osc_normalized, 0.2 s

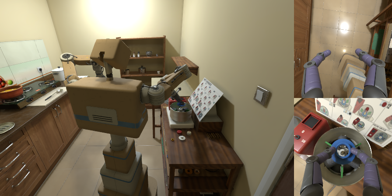R 503 -400 221, 45 -46 -77, -71 -70 0, 38, tips 0 -27 146, 0 27 146. L 402 337 352, 31 15 -94, 43 -90 0, 65, tips 0 41 146, 0 -41 146. Base. Camera -668 -443 822, 86 27 -43, 29 -96 -4

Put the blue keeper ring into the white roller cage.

[0.001, 0.000, -0.117, 0.000, 0.000, 0.000, 0.64, 0.000, 0.000, 0.000, 0.000, 0.000, 0.000, 0.000, 0.000, 0.000, 0.000, 0.000, 0.000, -0.04, 0.000, 0.000, 0.000, 0.000, 0.000, 0.000, 0.000, 0.000, 0.000]
